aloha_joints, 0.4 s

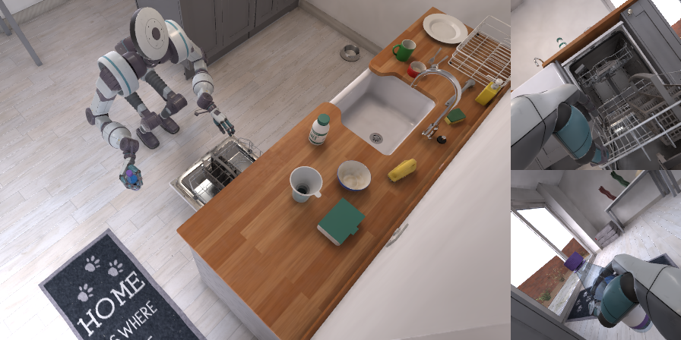R joints 15 14 19 140 -28 -49 129, 588 -477 377, 97 0 -25, 0 -100 -1, 6, tips 23 43 150, 31 75 151, 6 64 151. L joints 23 33 -21 136 -37 -45 59, 610 183 249, 62 0 -79, -79 0 -62, 67, tips 22 -13 153, 29 -100 155, 6 -100 154. Torso joints 81. Base. Camera 1587 -725 2147, -30 38 -87, 72 69 5
[0.401, 0.582, -0.363, 2.378, -0.653, -0.782, 1.024, 0.56, 0.022, -0.013, 0.153, 0.029, -0.100, 0.155, 0.006, -0.100, 0.154, 0.264, 0.245, 0.331, 2.447, -0.485, -0.862, 2.249, 0.05, 0.023, 0.043, 0.150, 0.031, 0.075, 0.151, 0.006, 0.064, 0.151, 0.081, 0.000, 0.000, 0.000]

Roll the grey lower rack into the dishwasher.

[0.480, 0.482, -0.428, 2.236, -0.717, -0.729, 1.030, 0.45, 0.021, -0.019, 0.153, 0.029, -0.092, 0.155, 0.006, -0.092, 0.154, 0.263, 0.250, 0.332, 2.450, -0.479, -0.867, 2.246, 0.00, 0.033, 0.087, 0.127, 0.030, 0.058, 0.145, 0.007, 0.055, 0.147, 0.081, 0.000, 0.000, 0.000]
